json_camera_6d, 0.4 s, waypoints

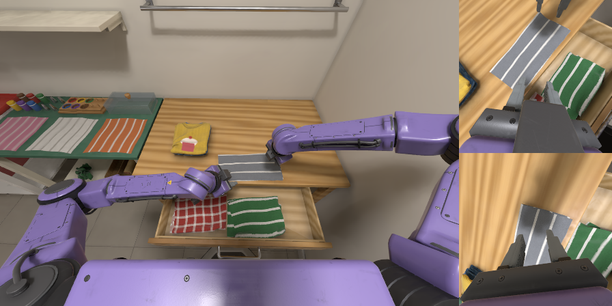R 190 21 679, 8 30 95, 46 84 -30, 44. L 2 99 611, 44 8 89, 49 81 -31, 40. Base. Head 0 54. Camera 1460, 0 -58 -81
{"right": {"position": [0.190, 0.021, 0.679], "rotation": [0.884, -0.462, 0.072, 0.461, 0.835, -0.299], "gripper": 0.044}, "left": {"position": [0.002, 0.099, 0.611], "rotation": [0.752, -0.575, -0.322, 0.490, 0.814, -0.310], "gripper": 0.040}, "base": [0.000, 0.000, 0.000], "head": [0.001, 0.951]}

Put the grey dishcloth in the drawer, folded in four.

{"right": {"position": [0.166, 0.001, 0.693], "rotation": [0.729, -0.647, 0.224, 0.683, 0.668, -0.295], "gripper": 0.050}, "left": {"position": [0.017, 0.098, 0.607], "rotation": [0.631, -0.765, -0.126, 0.716, 0.638, -0.284], "gripper": 0.045}, "base": [0.000, 0.000, 0.000], "head": [0.003, 0.950]}
